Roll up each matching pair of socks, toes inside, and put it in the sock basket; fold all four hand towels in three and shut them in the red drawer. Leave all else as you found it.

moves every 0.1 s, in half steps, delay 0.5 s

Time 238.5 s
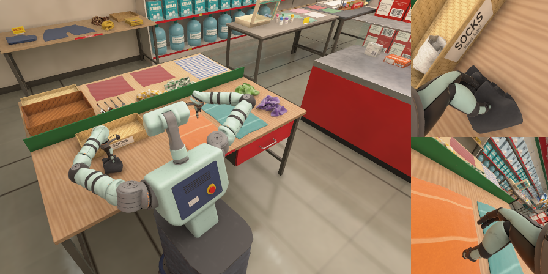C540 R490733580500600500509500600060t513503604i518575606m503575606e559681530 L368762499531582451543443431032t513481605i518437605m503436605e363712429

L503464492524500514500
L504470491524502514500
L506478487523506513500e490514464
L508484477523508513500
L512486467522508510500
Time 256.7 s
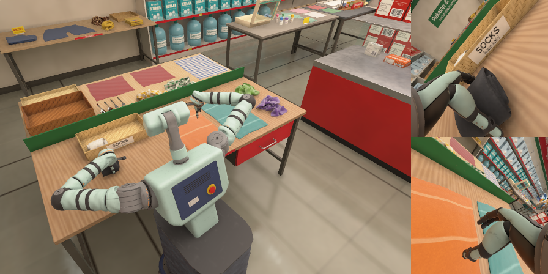C540 R490733580500600500509500600060t513503604i518575606m503575606e559681530 L365767493495600506558508419081t513519599i518407602m504407604e356719401

Lt500488501i500512500m500512500
Lt500486501i500505500m500505500
Lt500487500i500505500m500505500
Lt500488500
Lt500489500
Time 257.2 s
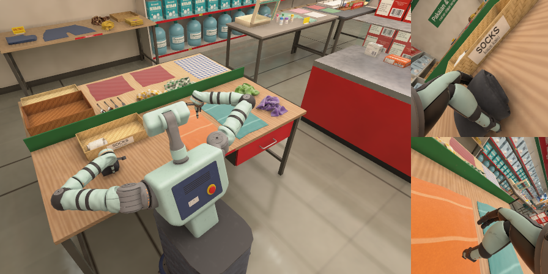C540 R490733580500600500509500600060t513503604i518575606m503575606e559681530 L365766493495600506558508419071t513509603i518425605m504425605e356719401

Lt501490500i500509499m500506499
Lt502479496i499517496m500511497
Lt502475493i499521494m500513496
Lt501483496i500514497m500510498
Lt500494499i500507499m500505500
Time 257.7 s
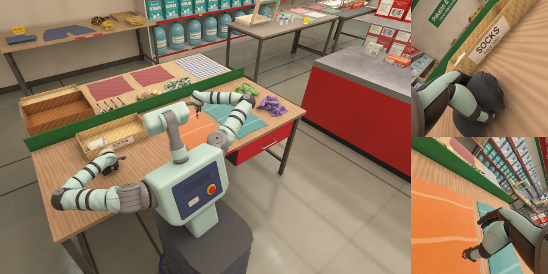C540 R490733580500600500509500600060t513503604i518575606m503575606e559681530 L365766493495600506558508419044t513492605i518436606m504436606e356719401

L499498497t500499500i500504500m500503501
L499500497t500499500i500504500
L501500498t500499500m500503500
Lt500499500i500503500
Lt500499500m500502500
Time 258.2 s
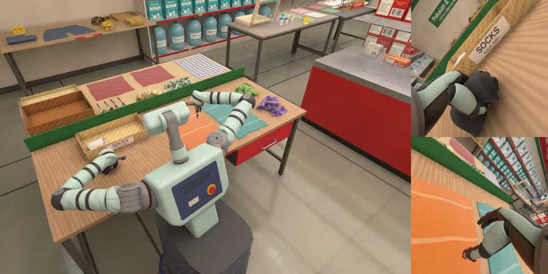C540 R490733580500600500509500600060t512503604i518575606m503575606e559681530 L365767493495600506558508419015t513475603i517448603m504447603e356719401

Lt500499500
Lt500499500i500502500
Lt500499500
hold
Lt500499500
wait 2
